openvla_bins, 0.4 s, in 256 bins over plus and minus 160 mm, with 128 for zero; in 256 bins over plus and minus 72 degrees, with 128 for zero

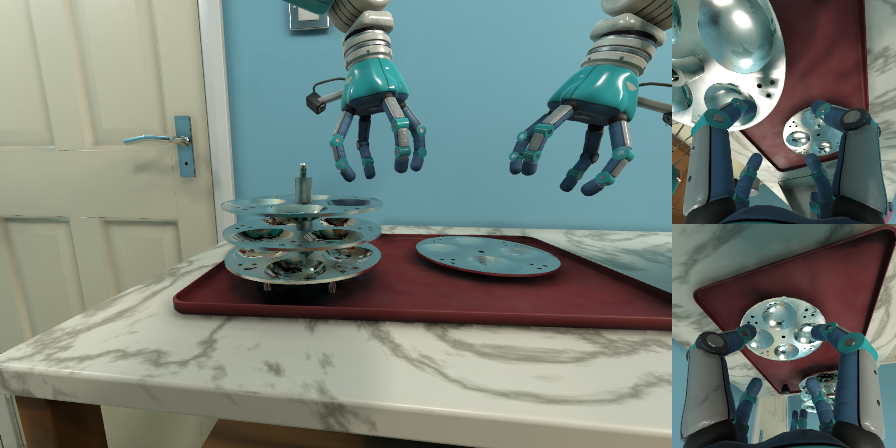R 279 -64 381, -32 90 29, -86 -16 -48, 80, tips 0 -47 123, 46 0 123, 0 46 123, -47 0 123. L 62 -75 384, 16 98 11, -26 -7 96, 80, tips 0 47 123, 46 0 123, 0 -46 124, -47 0 123. Base. Head 22 11. Camera 141, 0 -98 -20

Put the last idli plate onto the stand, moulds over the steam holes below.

128 173 137 128 129 128 162 128 128 128 128 128 128 128 128 128 128 128 128 158 136 145 125 124 123 162 128 128 128 128 128 128 128 128 128 128 128 128 128 128 128 128 128
